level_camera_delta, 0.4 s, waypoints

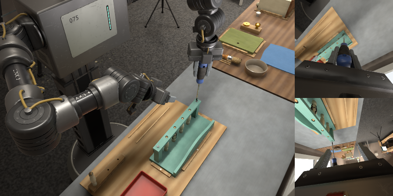R 41 690 652, 43 71 56, -80 0 61, 84. L 185 641 709, 0 100 -1, 100 0 2, 33. Base. Camera 925, -1 74 67, 100 2 0

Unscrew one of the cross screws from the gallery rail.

R501500500500500500500 L501500501500600499467 B500500500
